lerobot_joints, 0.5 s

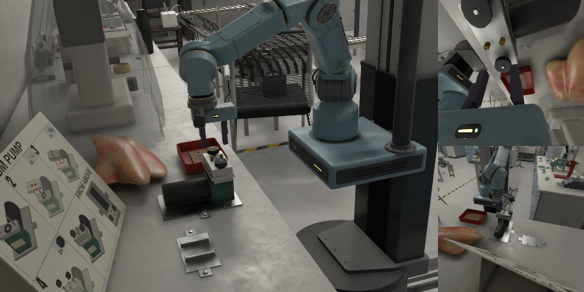R joints -56 42 -46 85 9 79 77, 550 276 136, -1 1 -100, 100 -8 -1, 40. Torso joints 399. Camera 754 1292 570, -21 -89 -40, -96 26 -8
{"j1.pos": -56.2, "j2.pos": 41.6, "j3.pos": -45.6, "j4.pos": 84.8, "j5.pos": 9.3, "j6.pos": 79.3, "j7.pos": 77.1, "grip.pos": 56, "t1.pos": 399.1}

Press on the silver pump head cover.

{"j1.pos": -48.1, "j2.pos": 37.0, "j3.pos": -27.9, "j4.pos": 84.6, "j5.pos": -1.8, "j6.pos": 74.9, "j7.pos": 24.8, "grip.pos": 56, "t1.pos": 398.9}
